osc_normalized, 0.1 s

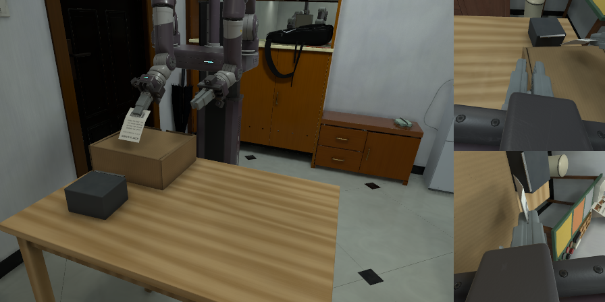R 568 14 213, 79 2 -61, 61 3 79, 0. L 476 179 240, 91 -20 -36, -22 -97 -3, 10. Base. Camera 1356 623 510, -86 -32 -41, -37 93 4

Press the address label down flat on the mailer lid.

[-0.027, -0.009, -0.012, 0.000, 0.000, 0.000, 1.00, 0.064, -0.049, -0.038, 0.016, 0.046, -0.092, 0.78, 0.000, 0.000, 0.000]
